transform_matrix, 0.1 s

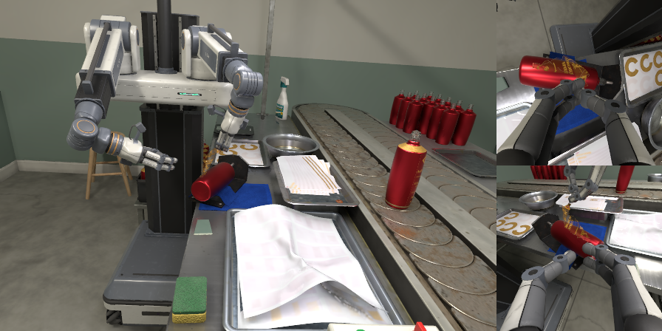R 423 99 153, -34 85 -40, 92 38 1, 10, tips 0 -14 146, 12 13 147, -12 13 146. L 352 254 182, -37 -26 -89, -91 28 30, 0, tips 0 -1 143, 12 0 146, -12 5 143. Camera 1325 284 529, -92 5 -38, 3 100 7
right matrix: -0.161 0.925 -0.345 0.423 0.371 0.380 0.847 0.099 0.915 0.008 -0.404 0.153; gripper: 0.010; thumb: 0.000 -0.014 0.146; index: 0.012 0.013 0.147; middle: -0.012 0.013 0.146
left matrix: -0.166 -0.913 -0.373 0.352 -0.926 0.275 -0.259 0.254 0.340 0.303 -0.891 0.182; gripper: 0.000; thumb: 0.000 -0.001 0.143; index: 0.012 0.000 0.146; middle: -0.012 0.005 0.143

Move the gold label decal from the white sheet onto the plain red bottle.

right matrix: -0.162 0.924 -0.345 0.423 0.373 0.381 0.846 0.099 0.914 0.009 -0.407 0.153; gripper: 0.011; middle: -0.012 0.014 0.147
left matrix: -0.160 -0.905 -0.393 0.338 -0.921 0.280 -0.272 0.264 0.356 0.319 -0.878 0.171; thumb: 0.000 -0.025 0.126; index: 0.012 0.023 0.132; middle: -0.012 0.021 0.133
